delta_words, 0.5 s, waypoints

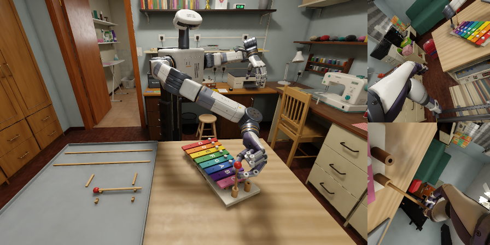R 166 364 381, -77 31 -56, 62 15 -77, 4, tips 14 36 124, 23 55 126, 6 55 126, -10 42 57, -22 41 52. L 422 224 1019, 0 100 0, -26 0 96, 96, tips 15 12 123, 21 -106 124, 4 -106 125, -13 -107 122, -28 -104 102. Base. Camera 533, 0 45 89, 100 1 0

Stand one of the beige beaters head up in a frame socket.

R right 4 up 2 away 7 tipnear 5 tipleft 3 close 4t500507498i499497499m499496498r500500500l500500500 L right 0 B500500500
